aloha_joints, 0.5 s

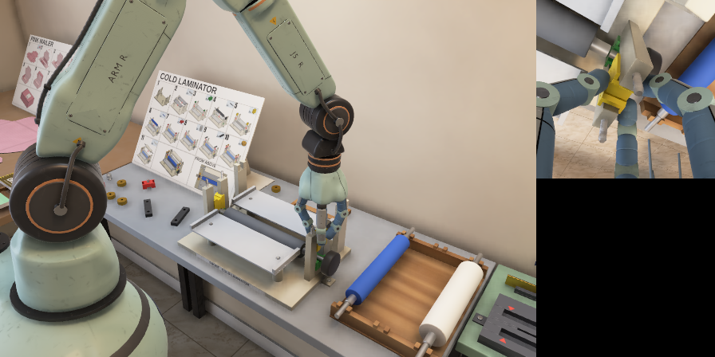R joints 27 22 118 3 33 60, 363 -200 115, 0 -3 -100, 0 -100 3, 21, tips 0 -23 148, 13 9 148, -13 9 148. Torso joints 279. Base. Camera -254 -571 644, 67 55 -49, 63 -77 0
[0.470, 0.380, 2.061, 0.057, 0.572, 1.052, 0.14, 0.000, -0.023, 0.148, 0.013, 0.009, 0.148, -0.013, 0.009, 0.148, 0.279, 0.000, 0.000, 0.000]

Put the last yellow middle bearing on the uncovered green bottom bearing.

[0.468, 0.444, 2.071, 0.077, 0.497, 1.036, 0.04, 0.000, -0.009, 0.142, 0.008, 0.000, 0.144, -0.008, 0.000, 0.145, 0.279, 0.000, 0.000, 0.000]
